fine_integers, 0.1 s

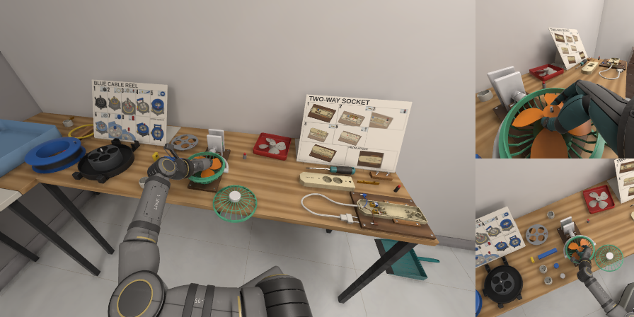R 581 -27 94, 69 -27 -68, -34 -94 3, 14, tips 13 20 104, 12 56 105, 5 38 53. Base. Camera 15 120 600, 68 -35 -64, -46 -89 0
58111,-2712,9397,26963,-4570,11792,1401,1322,2022,10407,1240,5607,10504,534,3758,5254,0,0,0

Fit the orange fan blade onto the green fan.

58096,-2680,9381,26971,-4566,11787,0,1326,2621,10308,1340,5008,10404,533,3709,5317,-7,4,4
